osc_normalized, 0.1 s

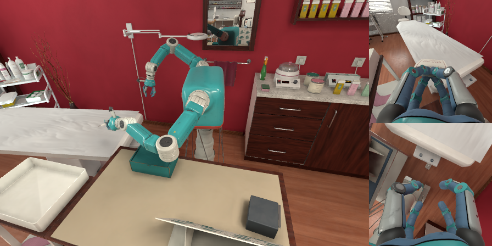R 457 -123 180, 21 10 -97, -32 -93 -17, 51, tips 0 -32 123, 32 0 123, 0 32 123, -33 0 123. L 563 328 202, 83 -45 -33, -13 -73 67, 0, tips 0 6 122, 7 0 122, 0 -6 122, -7 0 121. Base. Camera -50 1193 817, 14 -82 -56, -99 -15 -4

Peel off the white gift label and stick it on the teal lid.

[0.000, 0.000, 0.000, 0.000, 0.000, 0.000, 0.18, 0.000, 0.000, 0.000, 0.000, 0.000, 0.000, 0.000, 0.000, 0.000, 0.000, 0.000, 0.000, 0.000, 0.000, 0.000, 0.000, 0.000, 0.000, 1.00, 0.000, 0.000, 0.000, 0.000, 0.000, 0.000, 0.000, 0.000, 0.000, 0.000, 0.000, 0.000, 0.104, 0.002, -0.011]
